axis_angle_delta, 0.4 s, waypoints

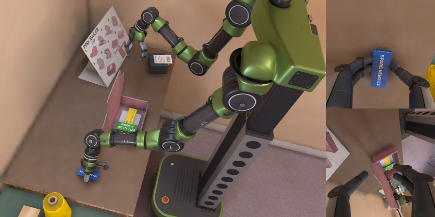R 517 -283 271, -10 46 -88, -92 30 26, 55, tips 0 -36 145, 12 36 146, -12 36 147. L 564 311 23, 0 -1 -100, 7 100 -1, 34, tips 0 26 144, 12 -24 146, -12 -25 146. Base. Camera 303 877 1372, 0 -62 -79, -97 -19 14

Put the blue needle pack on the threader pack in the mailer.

right position: -0.1 0.0 0.0; rotation: 0.50 -0.87 -0.03 0.1; gripper: 5.5; thumb: 0.0 0.0 0.0; index: 0.0 0.0 0.0; middle: 0.0 0.0 0.0
left position: -2.4 -3.7 4.5; rotation: -0.42 -0.41 0.81 3.4; gripper: 1.9; thumb: 0.0 -2.6 -1.1; index: 0.0 1.9 -0.6; middle: 0.0 2.1 -0.7
base: 0.0 0.0 0.0
